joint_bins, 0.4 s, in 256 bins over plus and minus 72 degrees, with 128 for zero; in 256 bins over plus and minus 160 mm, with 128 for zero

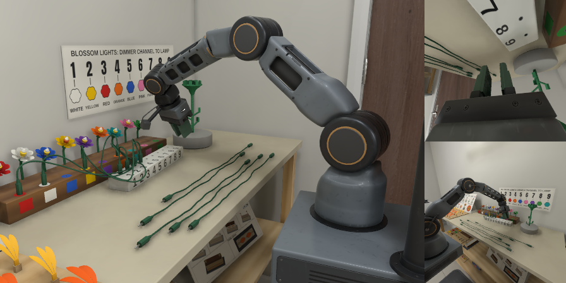R joints 15 44 72 -30 71 -71, 569 -230 100, -18 -44 -88, 93 -38 0, 20. Torso joints 391. Base. Camera 51 790 366, 37 -89 -25, -92 -38 0

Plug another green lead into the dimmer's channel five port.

138 118 160 83 107 141 54 128 128 128 128
